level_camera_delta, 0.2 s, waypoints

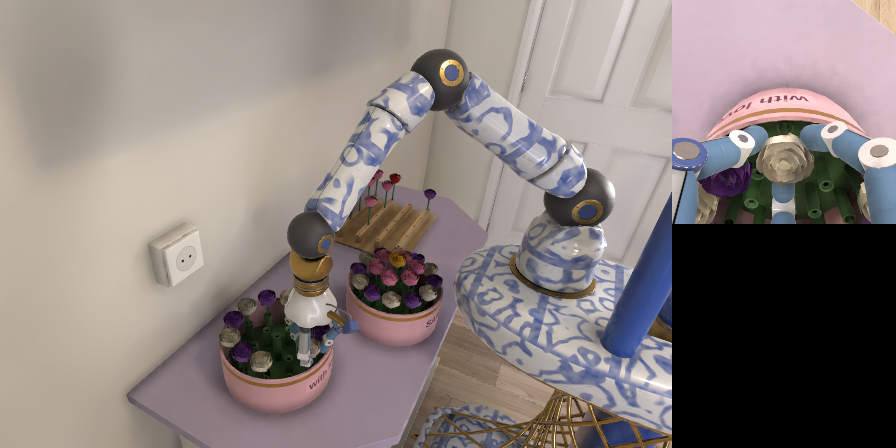R -28 608 556, 0 100 -1, -95 0 -32, 29, tips 0 -22 147, 20 11 146, -20 11 146. Base. Camera 725, 2 52 86, 100 -3 0

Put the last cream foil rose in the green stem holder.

R500503500500500501508t500494500i504503500m495503500 B500500500
